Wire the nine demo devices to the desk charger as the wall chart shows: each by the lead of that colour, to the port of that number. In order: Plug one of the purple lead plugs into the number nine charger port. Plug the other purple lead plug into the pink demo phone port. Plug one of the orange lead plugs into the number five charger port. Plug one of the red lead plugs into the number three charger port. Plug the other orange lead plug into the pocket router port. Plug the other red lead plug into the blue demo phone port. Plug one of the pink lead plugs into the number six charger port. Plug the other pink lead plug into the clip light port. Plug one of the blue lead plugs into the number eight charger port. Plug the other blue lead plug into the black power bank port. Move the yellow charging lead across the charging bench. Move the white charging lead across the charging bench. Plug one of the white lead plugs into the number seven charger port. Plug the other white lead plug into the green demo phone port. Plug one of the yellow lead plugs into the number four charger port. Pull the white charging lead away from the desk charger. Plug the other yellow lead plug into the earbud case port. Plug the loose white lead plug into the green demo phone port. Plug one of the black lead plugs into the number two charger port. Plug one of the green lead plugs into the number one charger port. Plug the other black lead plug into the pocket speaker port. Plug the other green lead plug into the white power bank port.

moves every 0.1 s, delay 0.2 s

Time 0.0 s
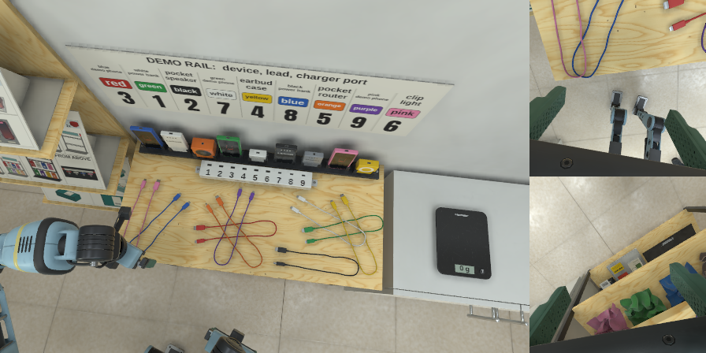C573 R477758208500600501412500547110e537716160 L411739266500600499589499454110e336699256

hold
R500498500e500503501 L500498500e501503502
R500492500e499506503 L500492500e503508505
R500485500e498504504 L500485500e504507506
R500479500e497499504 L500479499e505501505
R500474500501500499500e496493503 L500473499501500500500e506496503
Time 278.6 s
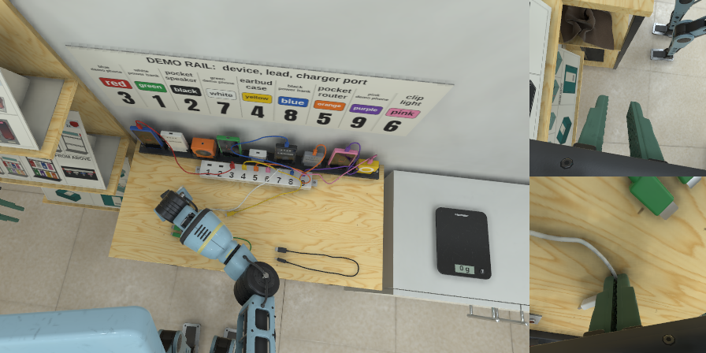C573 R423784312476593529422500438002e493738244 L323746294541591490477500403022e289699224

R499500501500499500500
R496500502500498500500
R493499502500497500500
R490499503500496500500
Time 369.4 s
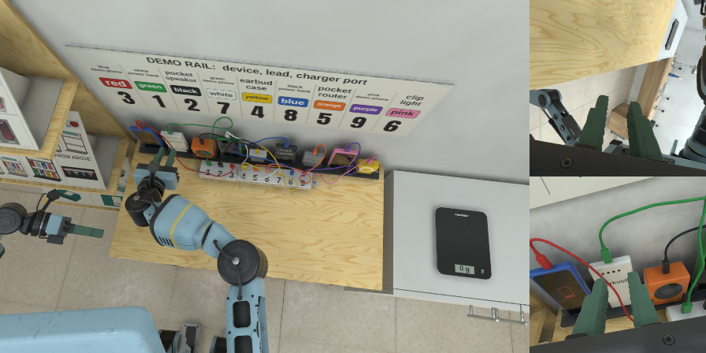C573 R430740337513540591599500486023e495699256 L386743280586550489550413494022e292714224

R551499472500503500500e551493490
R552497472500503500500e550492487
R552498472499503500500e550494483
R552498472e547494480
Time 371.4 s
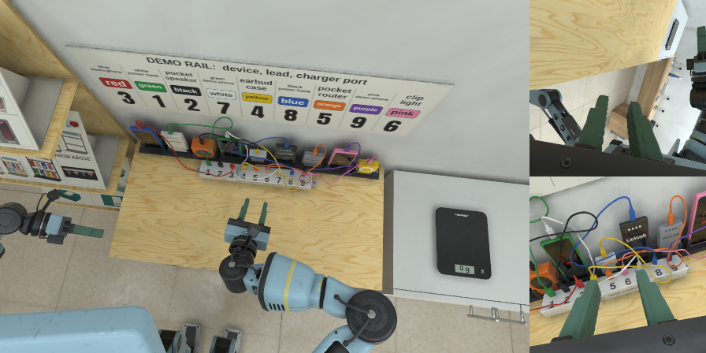C573 R493736301521541589597500477040e553692229 L386743280586550489550413494022e292714225

hold
hold
hold
hold
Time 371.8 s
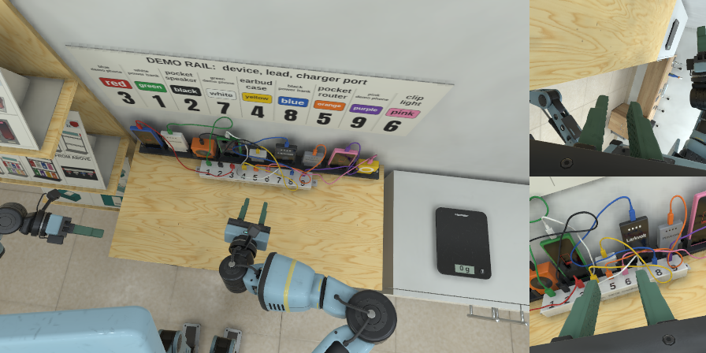C573 R493736301521541589597500477040e553692229 L386743280586550489550413494022e292714225

done
